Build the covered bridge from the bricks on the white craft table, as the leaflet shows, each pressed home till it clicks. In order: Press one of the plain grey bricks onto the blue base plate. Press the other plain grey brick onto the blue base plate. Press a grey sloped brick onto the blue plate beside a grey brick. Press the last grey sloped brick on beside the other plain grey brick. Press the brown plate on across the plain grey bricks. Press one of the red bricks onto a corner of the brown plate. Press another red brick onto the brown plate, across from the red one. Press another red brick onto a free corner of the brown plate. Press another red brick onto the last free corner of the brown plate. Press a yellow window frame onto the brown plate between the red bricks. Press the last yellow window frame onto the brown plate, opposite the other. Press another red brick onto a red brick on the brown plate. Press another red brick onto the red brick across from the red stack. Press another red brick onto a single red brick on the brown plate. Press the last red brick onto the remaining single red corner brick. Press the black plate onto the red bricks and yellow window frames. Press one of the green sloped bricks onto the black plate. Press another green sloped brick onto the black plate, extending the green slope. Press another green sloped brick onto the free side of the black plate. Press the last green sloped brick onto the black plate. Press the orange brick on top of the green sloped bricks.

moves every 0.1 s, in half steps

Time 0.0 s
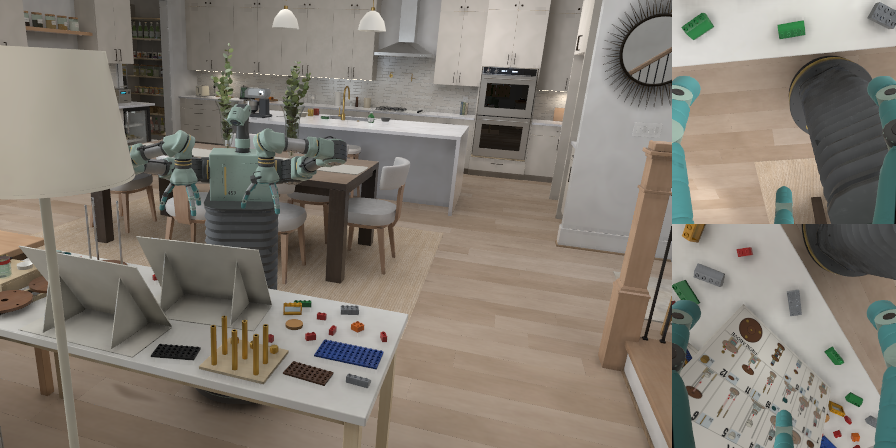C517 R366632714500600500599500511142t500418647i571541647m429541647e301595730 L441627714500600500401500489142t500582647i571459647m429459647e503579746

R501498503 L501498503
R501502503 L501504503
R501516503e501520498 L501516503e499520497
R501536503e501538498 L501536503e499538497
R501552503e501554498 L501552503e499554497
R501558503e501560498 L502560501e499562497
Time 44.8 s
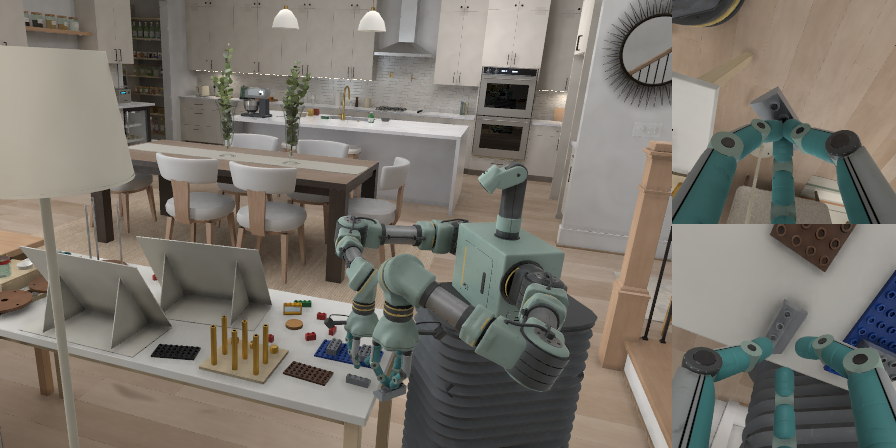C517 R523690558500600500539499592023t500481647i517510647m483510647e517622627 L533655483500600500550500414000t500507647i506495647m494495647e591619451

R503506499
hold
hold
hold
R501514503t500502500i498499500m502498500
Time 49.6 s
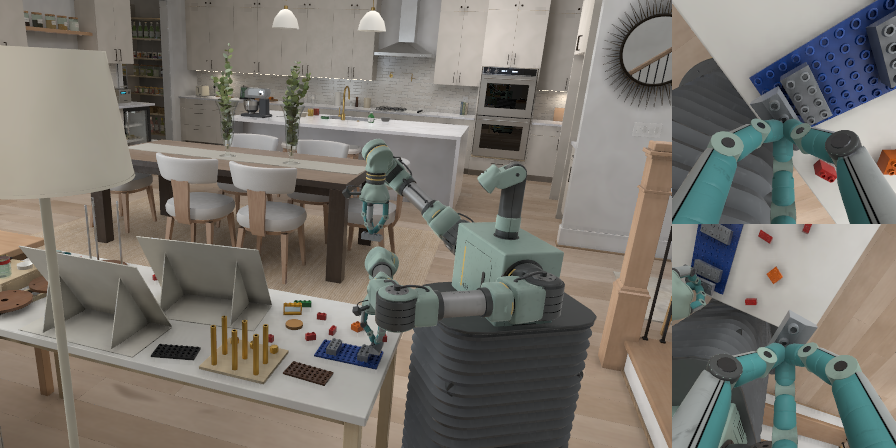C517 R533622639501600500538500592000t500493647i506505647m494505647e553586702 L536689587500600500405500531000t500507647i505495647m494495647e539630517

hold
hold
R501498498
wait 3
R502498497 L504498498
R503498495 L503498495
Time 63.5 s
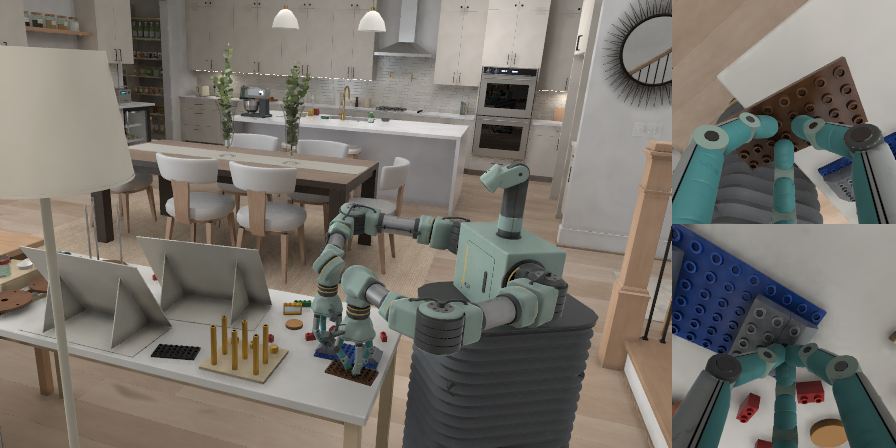C517 R499697598500600499405500531000t500494646i505505646m494505646e519621664 L518685542500600500408500540014t500516645i513493645m487493645e554623482

R499520502502502501500
R501508503
R501498503
R502496501
hold
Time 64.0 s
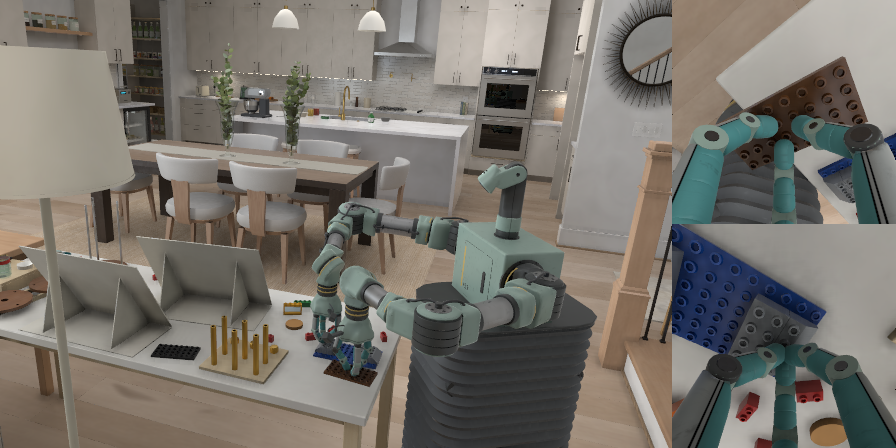C517 R499697598500600500405500531000t500493647i505505646m494505647e519621664 L517686541500600500408500540014t500516645i513493645m487493645e554623481

hold
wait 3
R502496501
Rt500507496i492493494m508493494
R502494501t500497498i502499498m499499498
R500490500t500490500i508503500m492503500
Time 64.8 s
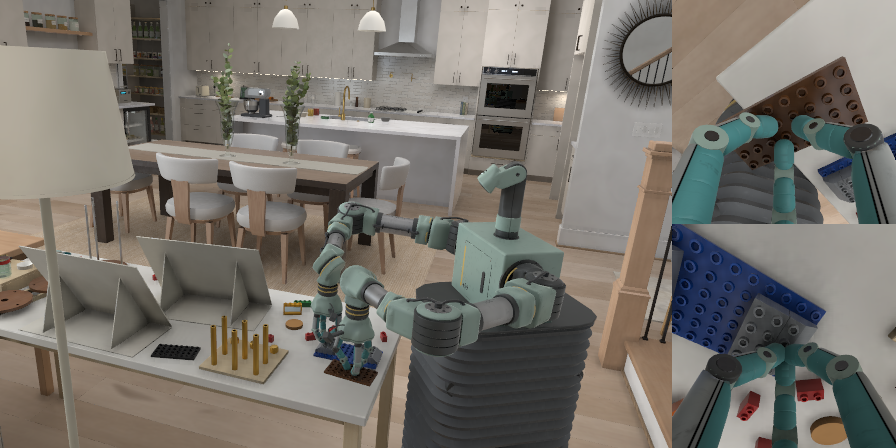C517 R499697599499600500405499531000t500492647i506504646m494504646e519620664 L517685542500600500408500540014t500516645i513493645m487493645e554623481

R494476501500504500500t500490500i508504500m492504500
R483462504500510500500t500493501m493504501
R460456511501532498500
R439460519501556498500
R424470524499578497500
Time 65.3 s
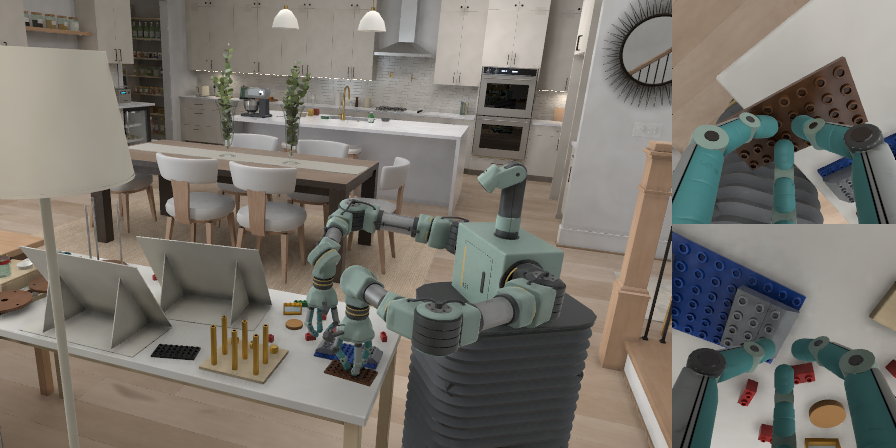C517 R494691600500600500410500543017t500483647i514508646m485509647e519617664 L517685541500600500408500540014t500516645i513493645m487493645e554623481

R418478522500592500500
R420484524500598500500
R424486521499602502500
R425488522499602502500
R425488522501604503500
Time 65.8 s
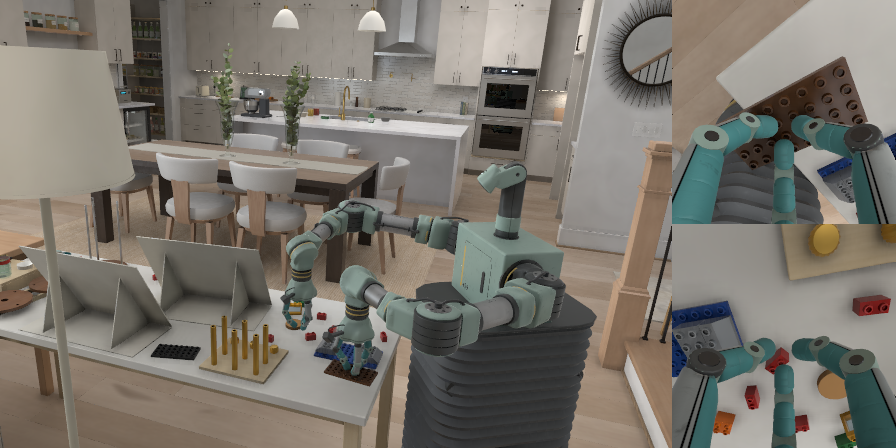C517 R480689604501600500448501585018t500483647i514508646m485509647e518618662 L517686542500600500408500540014t500516645i513493645m487493645e554623481

R423490523502604501500
R420490524502602501500
R417492524500594500500
R420498524499582502500
R435512521499560502500
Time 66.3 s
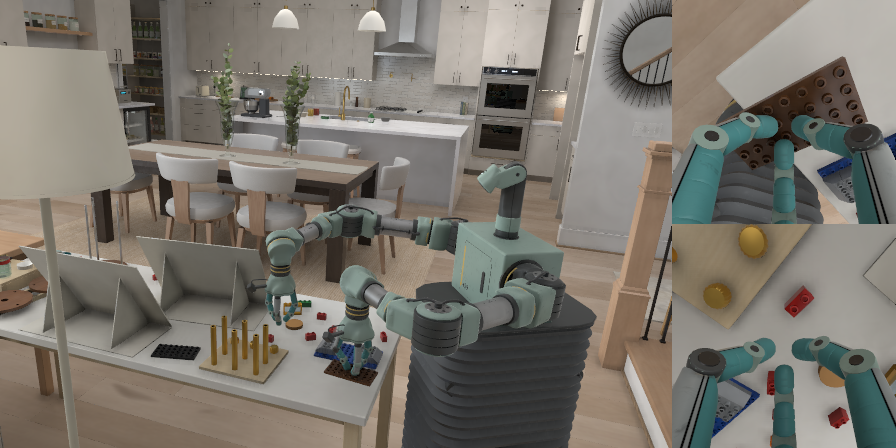C517 R462687609501600500518500598018t500483647i514508646m485509647e517620654 L517685542500600500408500540014t500516645i513493645m487493645e554623481

R454526514501540503500
R475524510
R488516504
hold
hold
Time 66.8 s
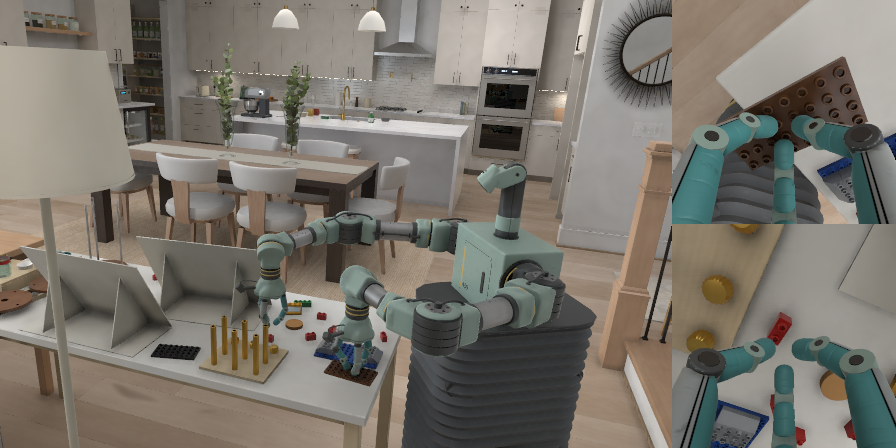C517 R456691611500600500535500594018t500483647i514508646m485509647e516624648 L517686542500600500408500540014t500516645i513493645m487493645e554623481

R504498500500500500500
hold
R504500500
R504514500
R503530502
R504540500
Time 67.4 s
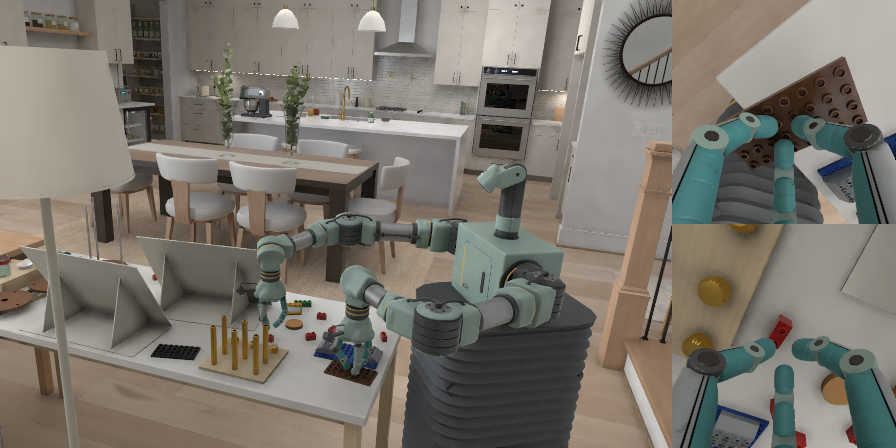C517 R456694611500600500535500594018t500483647i514508646m485509647e516625648 L517685541500600500408500540014t500516645i513493645m487493645e554623481

R503540502
R503526499
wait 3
R503498502
hold
hold
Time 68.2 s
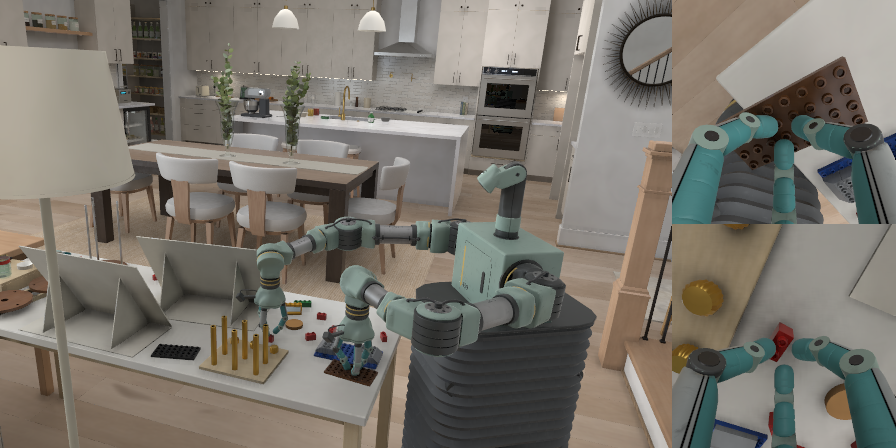C517 R456699611500600500535500594018t500483647i514508646m485509647e516629648 L517685542500600500408500540014t500516645i513493645m487493645e554623481

hold
Rt500506500i497498501m504497500
Li495502497m505503497
Rt500506500i496498500m504497500
Rt500506500i495497500m505497500 Lt500497499i496502498m504502498
Rt500506500i495497500m505498500
